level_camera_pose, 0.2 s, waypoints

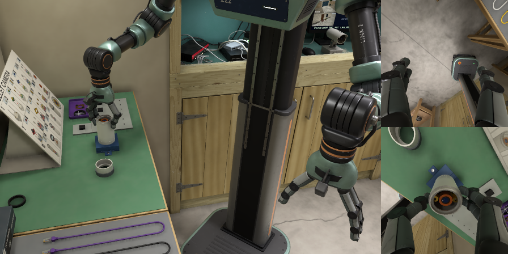R -280 687 1113, -1 100 0, -90 -1 44, 50, tips 0 -33 144, 12 34 146, -12 35 146. L 271 538 543, 0 100 0, -82 0 58, 126, tips 0 75 145, 12 -74 147, -12 -74 147. Base. Camera 1627, 1 53 85, 100 -3 0
R430672528499600500410499544050t500500500i500500500m500500500 L568635386500600500418500558126t500500500i500500500m500500500 B500500500

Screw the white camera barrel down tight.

R430672528499600500415500553035t500532489i500474493m500472492
